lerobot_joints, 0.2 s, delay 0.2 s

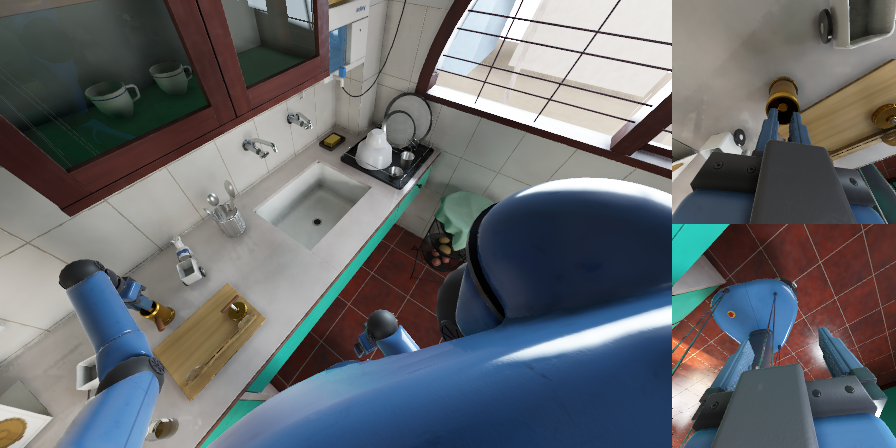R joints -3 -42 124 0 -83 3, 174 -211 852, -1 0 -100, 0 -100 0, 94. L joints 17 33 64 0 -97 -40, 605 379 944, 0 0 -100, -38 -92 0, 19. Torso joints 786. Base. Camera 95 -35 1703, 52 -29 -80, -48 -88 0
{"right_j1.pos": -3.0, "right_j2.pos": -41.9, "right_j3.pos": 124.1, "right_j4.pos": -0.1, "right_j5.pos": -82.5, "right_j6.pos": 3.1, "right_grip.pos": 100, "left_j1.pos": 17.3, "left_j2.pos": 33.2, "left_j3.pos": 63.6, "left_j4.pos": 0.0, "left_j5.pos": -96.8, "left_j6.pos": -39.9, "left_grip.pos": 20, "t1.pos": 785.9, "forward.pos": 0.0, "left.pos": 0.0, "turn_left.pos": 0.0}

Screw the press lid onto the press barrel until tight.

{"right_j1.pos": -3.1, "right_j2.pos": -41.8, "right_j3.pos": 124.1, "right_j4.pos": -0.1, "right_j5.pos": -82.6, "right_j6.pos": 3.2, "right_grip.pos": 100, "left_j1.pos": 11.0, "left_j2.pos": 23.9, "left_j3.pos": 82.5, "left_j4.pos": 0.1, "left_j5.pos": -104.5, "left_j6.pos": -33.5, "left_grip.pos": 60, "t1.pos": 785.9, "forward.pos": -0.1, "left.pos": 0.0, "turn_left.pos": 0.0}
